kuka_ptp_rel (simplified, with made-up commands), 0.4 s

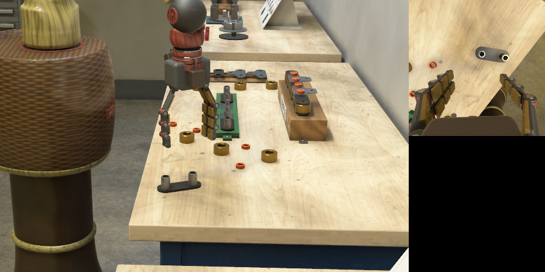R joints 36 27 31 85 1 37 7, 523 -346 100, 1 1 -100, -69 -72 -1, 97. Torso joints 328. Base. Camera 891 -1743 623, -22 92 -34, 97 23 1

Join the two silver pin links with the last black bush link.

PTP_REL {A1 4.18, A2 6.90, A3 -0.83, A4 -6.22, A5 -0.06, A6 0.14, A7 5.65}
